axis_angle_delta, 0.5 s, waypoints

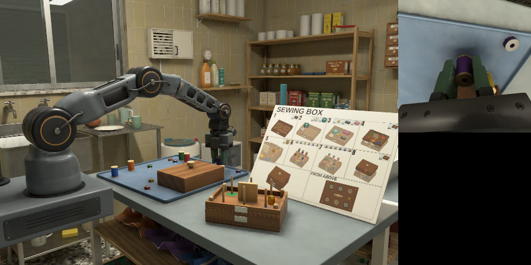R 671 -16 51, 0 0 -100, 39 -92 0, 25. Base. Camera -229 -947 381, 64 75 -17, 76 -65 -2

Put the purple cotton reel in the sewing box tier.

position: -3.5 -5.8 8.4; rotation: 0.01 0.23 -0.97 0.5; gripper: 2.2
base: 0.0 0.0 0.0
